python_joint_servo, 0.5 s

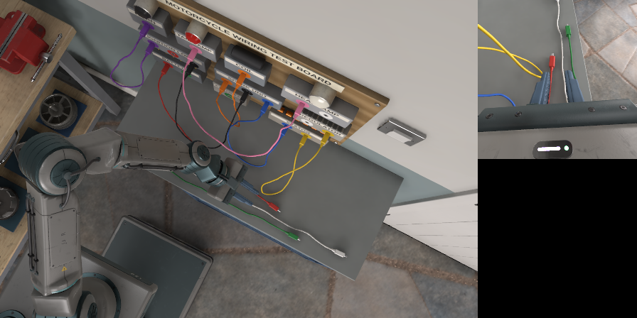R joints -25 51 -44 115 141 -26 -58, 499 -246 77, -4 -75 -66, -100 5 1, 23. Torso joints 615. Base. Camera 398 -256 1335, 14 7 -99, 45 -89 0
arm.servo_j([-0.428, 0.894, -0.767, 2.007, 2.461, -0.449, -1.009])
arm.gripper.move(0.023)
torso.move(0.615)
base.move(0.000, 0.000, 0.000)

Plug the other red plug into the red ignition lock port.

arm.servo_j([-0.208, 0.953, -0.673, 1.852, 2.452, -0.508, -1.021])
torso.move(0.614)
